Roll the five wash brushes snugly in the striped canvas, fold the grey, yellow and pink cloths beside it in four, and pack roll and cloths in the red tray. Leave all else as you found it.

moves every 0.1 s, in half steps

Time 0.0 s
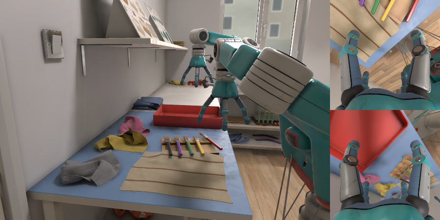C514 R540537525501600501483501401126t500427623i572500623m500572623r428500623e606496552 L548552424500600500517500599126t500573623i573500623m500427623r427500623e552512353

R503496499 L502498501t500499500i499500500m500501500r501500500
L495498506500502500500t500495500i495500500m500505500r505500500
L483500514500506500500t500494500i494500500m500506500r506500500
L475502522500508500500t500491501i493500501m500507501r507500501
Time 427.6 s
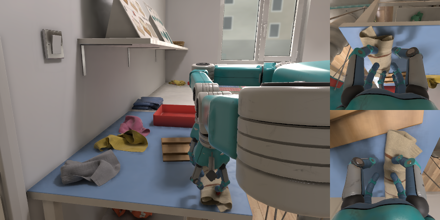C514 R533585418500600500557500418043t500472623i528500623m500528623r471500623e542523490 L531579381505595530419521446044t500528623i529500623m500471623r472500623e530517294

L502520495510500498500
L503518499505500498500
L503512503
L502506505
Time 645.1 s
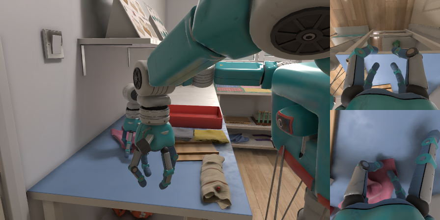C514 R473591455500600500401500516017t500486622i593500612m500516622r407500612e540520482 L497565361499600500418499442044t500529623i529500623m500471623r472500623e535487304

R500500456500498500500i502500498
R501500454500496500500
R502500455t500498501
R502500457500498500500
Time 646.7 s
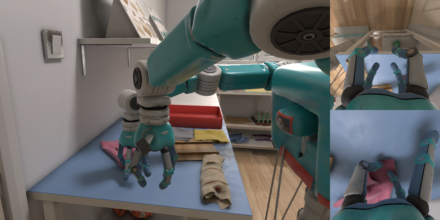C514 R477591419500600500400500508017t500485622i593500612m500516622r405500610e539523455 L497565361499600500418499442044t500529623i529500623m500471623r472500623e535487304

R512500457
R514500458500498500500
R515500456500498500500
R515500456500496500500
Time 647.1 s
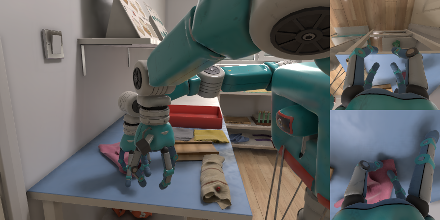C514 R480591411500600500400500506017t500485622i593500612m500516622r405500610e541524449 L497565361499600500418499442044t500529623i529500623m500471623r472500623e535487304

R516500459500496500500
R513500471
R506500485
hold
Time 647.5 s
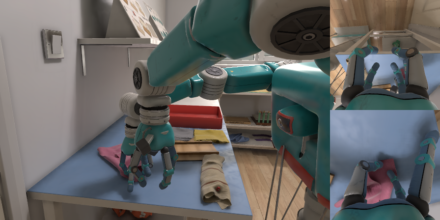C514 R481591406500600500400500505017t500485622i593500612m500516622r405500610e542525445 L497565361499600500418499442044t500529623i529500623m500471623r472500623e535487304

hold
R505480502
R508460506
R511448516t500495501i502500498m500504501r498500499
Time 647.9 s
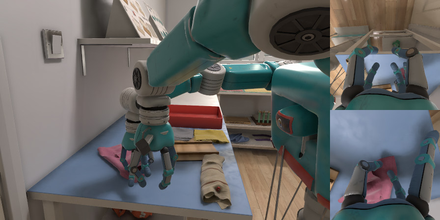C514 R482586407500600500400500505019t500484623i593500612m500516623r405500610e541521448 L497565361499600500418499442044t500529623i529500623m500471623r472500623e535487304

R515452520
R519456526
R525462528500498500500t500499500i504500496m500502500
R526464531500496500500
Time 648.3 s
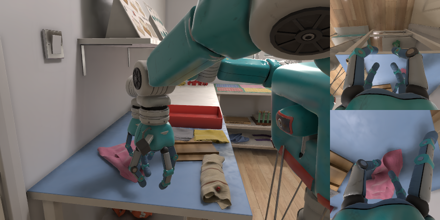C514 R486578413500600500400500503027t500480623i592500612m500520623r405500610e539512460 L497565361499600500418499442044t500529623i529500623m500471623r472500623e535487304

R529468533500494500500
R528472535500494500500r498500498e508464556
R528474535500492500500e509466550 L501498503500502500500
R530476535500492500500 L492500514500506500500
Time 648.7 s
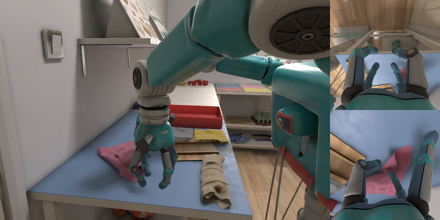C514 R492572420500600500400500498027t500480623i592500612m500520623r405500610e541504472 L497565362499600500418500443044t500529623i529500623m500471623r472500623e535487304

R532480536500492500500 L483502529500508500500
R531480538500492500500 L478502539500510500500
R531482538501492498500 L481502538500512500500
R532482536501492498500 L481504538500512500500
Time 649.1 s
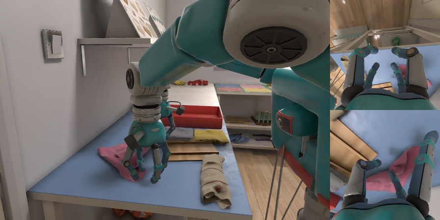C514 R499569428500600500400500493027t500480623i592500612m500520623r405500610e543500483 L492566370500600500413500450044t500529623i529500623m500471623r472500623e531489311

R534484537500490500500 L481506538500510500500
R534486537500490500500e521480547 L481506538500510500500
R534486537500492500500e521480542 L483506538500512500500
R534486537500492500500 L483508538500512500500
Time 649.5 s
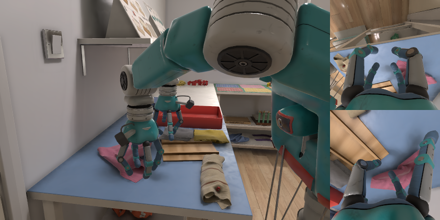C514 R505566437500600500401500486027t500480623i592500612m500520623r405500610e547496493 L488568378500600500410500457044t500529623i529500623m500471623r472500623e528493320

R533488539500492500500 L483510538500510500500
R534488537500492500500 L485510539500510500500
R535488535500492500500 L487510538502512501500
R537490536500492500500 L487510538502512501500
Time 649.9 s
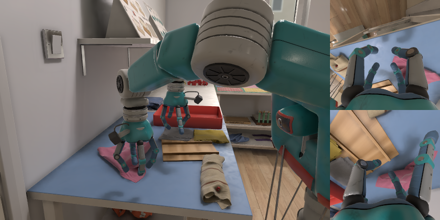C514 R512564445499600499402499480027t500480623i592500612m500520623r405500610e552493502 L484571386501600500406501465044t500529623i529500623m500471623r472500623e525497328

R536490538501492498500 L487512538499510502500
R536492538501492498500 L489514539499510502500
R535492535500492500500 L491514540500512500500
R535492535500492500500e533488534 L492516538500512500500
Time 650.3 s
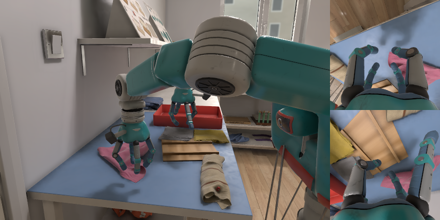C514 R520563453500600499403500474027t500480623i592500612m500520623r405500610e558492511 L482575395501600500404501473044t500529623i529500623m500471623r472500623e524502337

R537492536500492500500 L494516539500510500500
R537492536500492500500 L495518537500510500500
R537492536502492501500 L496518538502512501500
R538494537502492501500 L496520538502512501500
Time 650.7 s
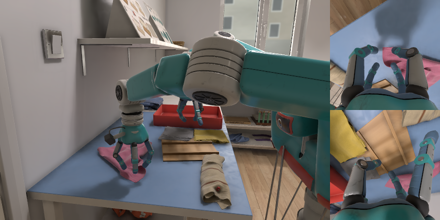C514 R527562460500600500405500468027t500480623i592500612m500520623r405500610e566491519 L480579403501600500402501481044t500529623i529500623m500471623r472500623e524508346

R536494531500492500500 L498518534499510502500
R523496521 L501512522
R508496506501498498500 L500500509500502500500
hold
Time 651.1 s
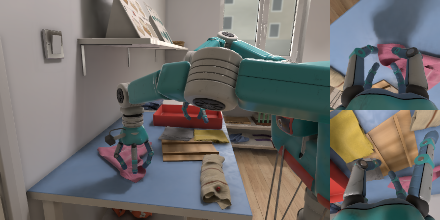C514 R531562464500600500406500465027t500480623i592500612m500520623r405500610e571491523 L480581407501600500401501484044t500529623i529500623m500471623r472500623e525512352

hold
R502498501 L504504495t500499500i499500500m500501500r501500500
L503512488501498503500t500495499i493500498m500507498r507500498
L502516486501496503500t500497500i497500500m500503500r503500500
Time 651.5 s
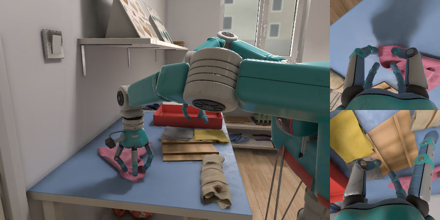C514 R531562464500600500406500465027t500480623i592500612m500520623r405500610e571491523 L480583405500600500401500483038t500526623i526500623m500474623r474500623e524512351

L502514490t500493497i489500496m500511496r511500496
L503514499500498500500t500500501i501500501m500499501r499500501
L501514507t500501501
L499514513
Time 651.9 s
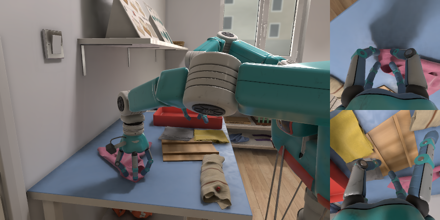C514 R531562464500600500406500465027t500480623i592500612m500520623r405500610e571491523 L480587405500600500402500482036t500525623i524500623m500476623r476500623e524514351

L499512513
L500510511
L501506507
L500504504
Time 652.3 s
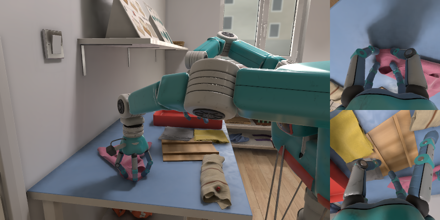C514 R531562464500600500406500465027t500480623i592500612m500520623r405500610e571491523 L479589407500600500402500482037t500525623i526500623m500475623r475500623e525517354

L502506501t500501500
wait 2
Lt500497499i496500499m500504499r504500499
Lt500492497i489500496m500510496r510500496
Lt500488495i483500493m500516493r517500493
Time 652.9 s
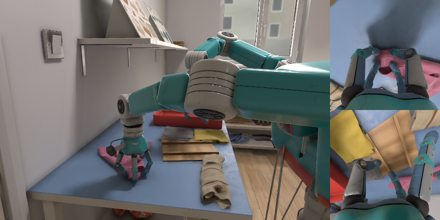C514 R531562464500600500406500465027t500480623i592500612m500520623r405500610e571491523 L479589408500600500402500482031t500523622i522500622m500478622r478500622e525517354

Lt500489496i485500494m500515494r515500494
Lt500495498i492500497m500508497r508500497
Lt500500501i500500501m500500501r500500501
Lt500502502i503500502m500497502r497500502
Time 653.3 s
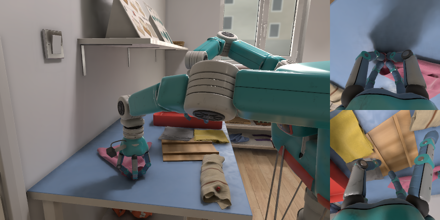C514 R531562464500600500406500465027t500480623i592500612m500520623r405500610e571491523 L480590407500600500402500482011t500513619i511500618m500489618r489500618e525518354

Lt500505503i506500504m500494504r494500504
Lt500506504i506500504m500494504r494500504
Lt500502502i499500501m500501501r501500501
Lt500495498i489500495m500511495r511500495
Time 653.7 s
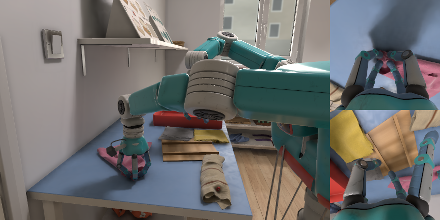C514 R531562464500600500406500465027t500480623i592500612m500520623r405500610e571491523 L479590408500600500402500482016t500516621i514500621m500486621r486500621e525517354

Lt500488494i481500489m500519489r519500489
Lt500484491i478500485m500522485r522500485
L502498501t500488493i481500487m500519487r519500487
Lt500489493i480500486m500521486r520500486
Lt500489493r521500486
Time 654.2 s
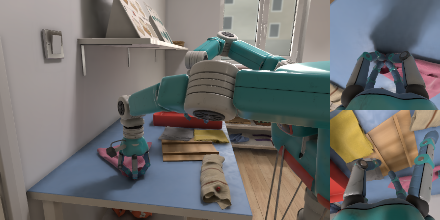C514 R531562464500600500406500465027t500480623i592500612m500520623r405500610e571491523 L479590408500600500402500482005t500509619i508500619m500491619r492500619e525518354

Li480500486
hold
Li479500486m500521486
L502500501t500488493
hold
Lr521500485
L501502498m500522485r522500485
Lt500488492i478500485
hold
hold
Lr522500484
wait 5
L503494499
L503486497
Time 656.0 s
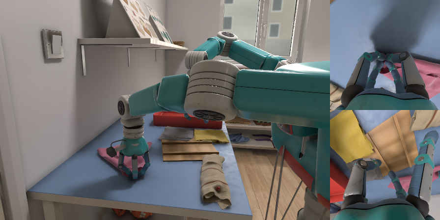C514 R531562464500600500406500465027t500480623i592500612m500520623r405500610e571491523 L480590408500600500402500482004t500509619i508500619m500491619r492500619e525517354

L503480497
L505478498
L504478500
L503478499
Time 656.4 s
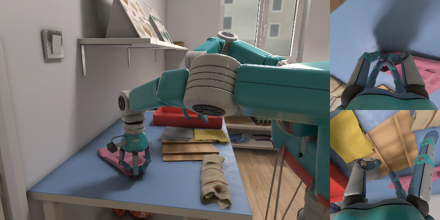C514 R531562464500600500406500465027t500480623i592500612m500520623r405500610e571491523 L480586407500600500402500482004t500509619i508500619m500491619r492500619e525515353

L503478497
L503478497m500523485
L503478497
L505480498t500487492
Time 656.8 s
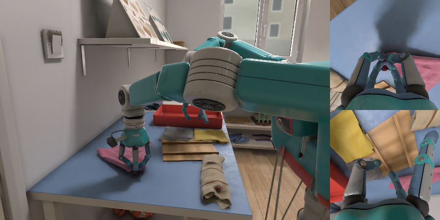C514 R531562464500600500406500465027t500480623i592500612m500520623r405500610e571491523 L481582407500600500402500482004t500509619i508500619m500491619r491500619e525512351

L503486499i478500484m500523484
Lr523500484
hold
Lr523500483
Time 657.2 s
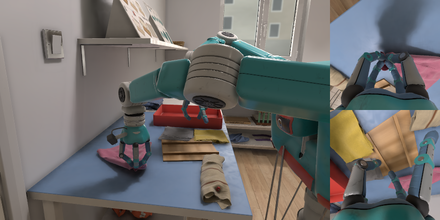C514 R531562464500600500406500465027t500480623i592500612m500520623r405500610e571491523 L481581407500600500402500482004t500508619i508500619m500491619r492500620e525511351

Lt500487491i477500484
L503494497
L512482483500496500500
L518470469500492500500i477500483
L523464462500492500500
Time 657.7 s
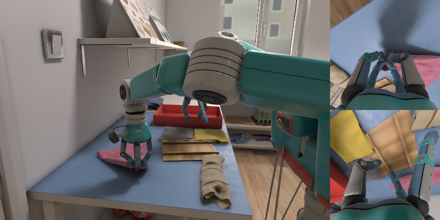C514 R531562464500600500406500465027t500480623i592500612m500520623r405500610e571491523 L483578403500600500402500479004t500508619i508500620m500491620r492500620e524507346

L525462463500494500500e502454455
L524462465500494500500
L525462468500492500500
L528460471499492497500
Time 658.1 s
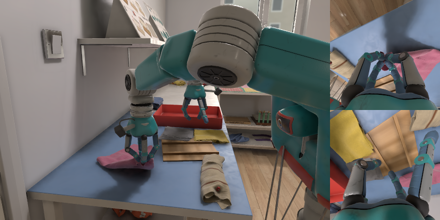C514 R531562464500600500406500465027t500480623i592500612m500520623r405500610e571491523 L488570396499600500403499474004t500508619i508500620m500491620r492500620e525498337

L529458474499492497500
L529456478500492500500
L530454481500494500500
L530452483500494500500
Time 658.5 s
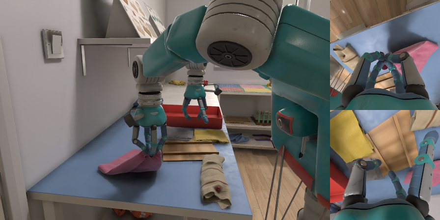C514 R531562464500600500406500465027t500480623i592500612m500520623r405500610e571491523 L494562391500600500405500469004t500508619i508500620m500491620r492500620e528490329

L528452486500492500500
L526450492500492500500
L524448495500492500500
L522446499498492499500
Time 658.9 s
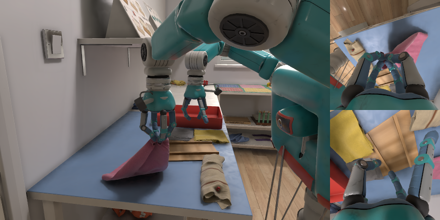C514 R531562464500600500406500465027t500480623i592500612m500520623r405500610e571491523 L499552389500600500407500464004t500508619i508500620m500491620r492500620e531484325

L519446502498494499500
L517444505500494500500
L516446507500492500500
L514446508500492500500
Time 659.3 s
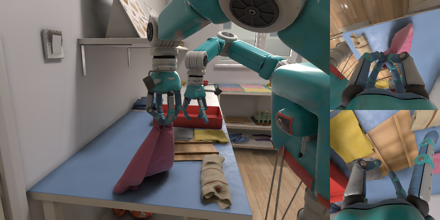C514 R531562464500600500406500465027t500480623i592500612m500520623r405500610e571491523 L503541390500600500409500459004t500508619i508500620m500491620r492500620e534478325

L513446510500492500500
L513444510500492500500
L512444512500494500500
L512444512500494500500
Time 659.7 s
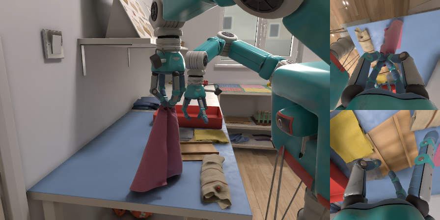C514 R531562464500600500406500465027t500480623i592500612m500520623r405500610e571491523 L505529392500600500411500454004t500508619i508500620m500491620r492500620e537474327

L512446512500492500500
L512446512500492500500e517476516
L511446514500492500500
L511446516500492500500
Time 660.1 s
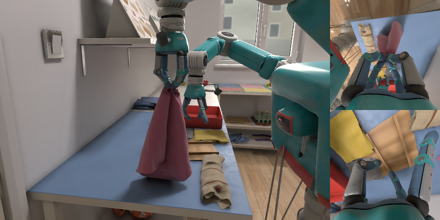C514 R531562464500600500406500465027t500480623i592500612m500520623r405500610e571490523 L507518395500600500414500449004t500508619i508500620m500491620r492500620e540469331

L510446513500494500500
L510444513499494502500
L511446514500492500500
L511446516500492500500
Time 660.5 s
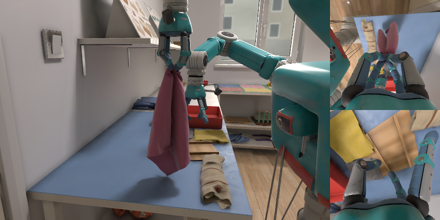C514 R531562464500600500406500465027t500480623i592500612m500520623r405500610e571490523 L509507398500600500417500445004t500508619i508500620m500491620r492500620e543466335

L509450515500494500500
L507466510500496500500
hold
hold
